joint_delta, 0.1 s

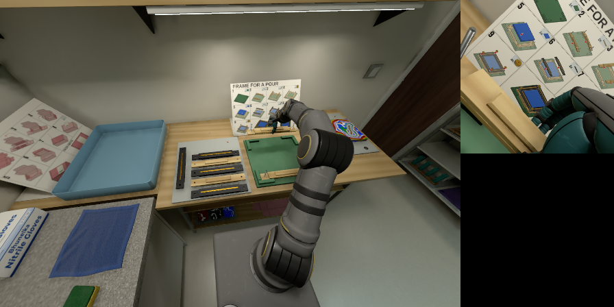R joints 34 34 17 79 6 33 -25, 605 -162 134, 0 0 -100, 100 -2 0, 30, tips 13 17 105, 17 60 105, 3 61 105. Torso joints 585. Base. Head -9 49. Camera 17 147 654, 65 -10 -75, -15 -99 0

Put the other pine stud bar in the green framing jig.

R573555529509527459405485t502522494i500486497m500492498 B500500500 E500499
